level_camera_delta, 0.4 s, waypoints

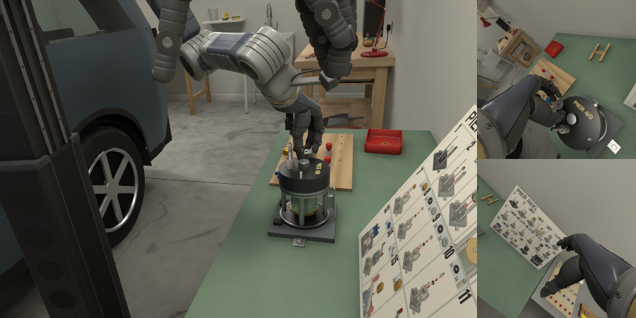R 1 40 252, 0 100 0, 100 0 -8, 96, tips 15 -12 123, 21 106 124, 4 106 125, -13 107 122, -28 104 102. L 115 292 659, 1 100 0, -61 0 -79, 28, tips 15 -25 124, 24 -68 125, 6 -68 125, -10 -40 66, -22 -39 59. Base. Camera 1288, -3 42 91, 100 8 0

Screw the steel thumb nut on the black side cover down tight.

R501500499 L500501499500500500491t500496500i500503500m500505500r500500500l501500501 B500500500
